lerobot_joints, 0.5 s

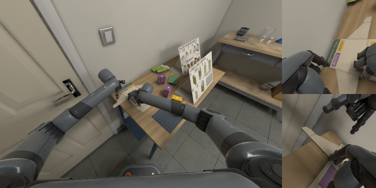R joints 45 28 -62 85 45 -46 11, 601 30 17, 2 1 -100, 64 77 1, 96, tips 17 -10 123, 29 103 125, 6 106 124, -18 103 121. L joints 37 37 -40 96 32 -79 48, 631 150 104, -15 -2 -99, -99 -1 15, 71, tips 17 13 122, 29 -104 124, 6 -44 75, -13 -40 67. Torso joints 686. Base. Camera 128 -4 639, 66 -3 -75, -4 -100 0
{"right_j1.pos": 44.8, "right_j2.pos": 28.2, "right_j3.pos": -62.0, "right_j4.pos": 84.6, "right_j5.pos": 45.3, "right_j6.pos": -46.4, "right_j7.pos": 11.4, "right_grip.pos": 100, "right_thumb_x.pos": 16.8, "right_thumb_y.pos": -9.7, "right_thumb_z.pos": 122.9, "right_index_x.pos": 28.7, "right_index_y.pos": 102.8, "right_index_z.pos": 124.6, "right_middle_x.pos": 5.6, "right_middle_y.pos": 105.9, "right_middle_z.pos": 124.0, "right_ring_x.pos": -17.6, "right_ring_y.pos": 103.0, "right_ring_z.pos": 121.1, "left_j1.pos": 36.7, "left_j2.pos": 36.6, "left_j3.pos": -40.3, "left_j4.pos": 95.9, "left_j5.pos": 31.5, "left_j6.pos": -78.8, "left_j7.pos": 47.8, "left_grip.pos": 73, "left_thumb_x.pos": 16.5, "left_thumb_y.pos": 13.1, "left_thumb_z.pos": 121.7, "left_index_x.pos": 28.8, "left_index_y.pos": -103.6, "left_index_z.pos": 124.3, "left_middle_x.pos": 5.6, "left_middle_y.pos": -44.3, "left_middle_z.pos": 74.6, "left_ring_x.pos": -13.1, "left_ring_y.pos": -40.4, "left_ring_z.pos": 66.6, "t1.pos": 686.5, "forward.pos": 0.0, "left.pos": 0.0, "turn_left.pos": 0.0}

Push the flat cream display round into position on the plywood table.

{"right_j1.pos": 44.2, "right_j2.pos": 27.5, "right_j3.pos": -62.0, "right_j4.pos": 84.5, "right_j5.pos": 43.3, "right_j6.pos": -47.4, "right_j7.pos": 13.9, "right_grip.pos": 98, "right_thumb_x.pos": 17.1, "right_thumb_y.pos": -8.8, "right_thumb_z.pos": 123.4, "right_index_x.pos": 28.5, "right_index_y.pos": 102.3, "right_index_z.pos": 125.1, "right_middle_x.pos": 5.6, "right_middle_y.pos": 99.8, "right_middle_z.pos": 124.8, "right_ring_x.pos": -17.3, "right_ring_y.pos": 102.7, "right_ring_z.pos": 121.1, "left_j1.pos": 36.8, "left_j2.pos": 36.6, "left_j3.pos": -40.4, "left_j4.pos": 95.7, "left_j5.pos": 31.6, "left_j6.pos": -78.7, "left_j7.pos": 47.8, "left_grip.pos": 74, "left_thumb_x.pos": 16.6, "left_thumb_y.pos": 13.2, "left_thumb_z.pos": 121.7, "left_index_x.pos": 28.9, "left_index_y.pos": -105.7, "left_index_z.pos": 124.0, "left_middle_x.pos": 5.6, "left_middle_y.pos": -44.3, "left_middle_z.pos": 74.5, "left_ring_x.pos": -13.0, "left_ring_y.pos": -40.4, "left_ring_z.pos": 66.4, "t1.pos": 686.3, "forward.pos": 0.0, "left.pos": 0.0, "turn_left.pos": 0.0}
